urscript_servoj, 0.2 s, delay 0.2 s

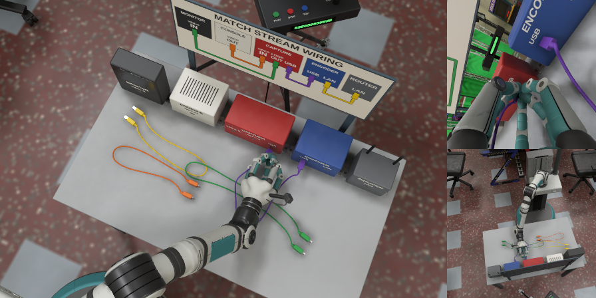R joints 33 63 83 133 51 51, 804 -307 49, 97 5 -22, -22 43 -88, 5, tips 0 -11 143, 10 -2 143, 0 5 141, -8 14 145, -12 -7 144. Torso joints 664. Base. Camera 394 -352 1403, 27 13 -95, 43 -90 0
servoj([0.5693, 1.0955, 1.4486, 2.3286, 0.8946, 0.8898])
rq_move(246)
set_thumb([0.000, -0.011, 0.143])
set_index([0.010, -0.002, 0.143])
set_middle([0.000, 0.005, 0.141])
set_ring([-0.008, 0.014, 0.145])
set_little([-0.012, -0.007, 0.144])
set_torso([0.664])
set_base([0.000, 0.000, 0.0000])

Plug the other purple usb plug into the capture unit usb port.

rq_move(255)
set_thumb([0.000, -0.005, 0.139])
set_index([0.000, 0.001, 0.135])
set_middle([-0.004, -0.001, 0.135])
set_ring([-0.003, -0.002, 0.135])
set_little([0.000, 0.001, 0.136])
set_base([0.000, 0.000, 0.0001])
